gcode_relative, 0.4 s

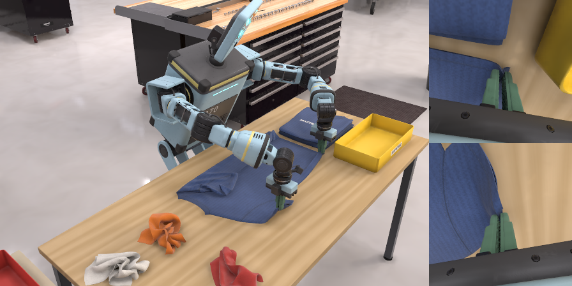R 653 -248 66, -1 -1 -100, 100 0 -1, 3. L 534 257 33, 0 0 -100, 100 0 0, 7. Base. Camera 1392 -1380 1138, -59 62 -51, 73 68 -2

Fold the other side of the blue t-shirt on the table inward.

T1 G91 G1 X-36.0 Y-0.4 Z36.1 A0.0 B0.0 C0.0 S4.7
T2 G91 G1 X-10.2 Y0.1 Z10.9 A0.1 B0.4 C0.0 S7.6
